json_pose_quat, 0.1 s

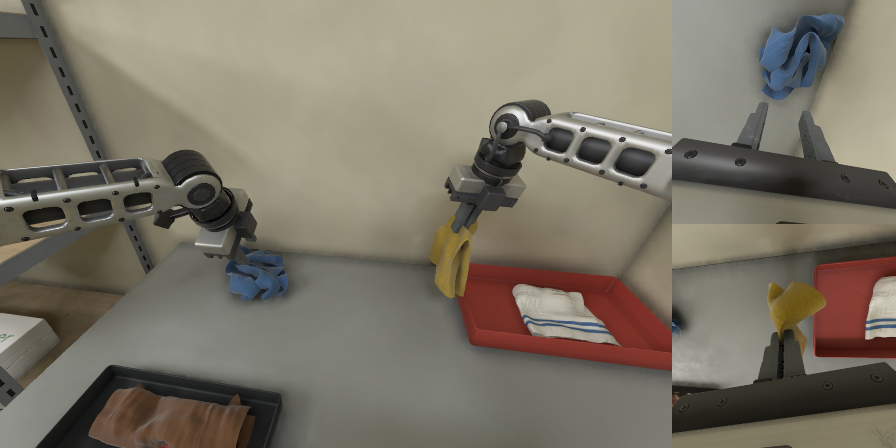R 578 -298 216, 21 10 -97, -9 -99 -12, 4. L 595 120 181, 45 -12 -88, 85 -22 47, 39. Base. Head -6 32. Camera 129 -9 513, 85 -8 -52, -10 -100 0
{"right": {"position": [0.578, -0.298, 0.216], "rotation": [0.056, -0.992, 0.053, -0.102], "gripper": 0.004}, "left": {"position": [0.595, 0.120, 0.181], "rotation": [0.193, 0.768, 0.593, 0.147], "gripper": 0.039}, "base": [0.000, 0.000, 0.000], "head": [-0.100, 0.552]}

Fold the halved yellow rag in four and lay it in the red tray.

{"right": {"position": [0.577, -0.293, 0.213], "rotation": [0.071, -0.989, 0.088, -0.101], "gripper": 0.003}, "left": {"position": [0.594, 0.120, 0.180]}}
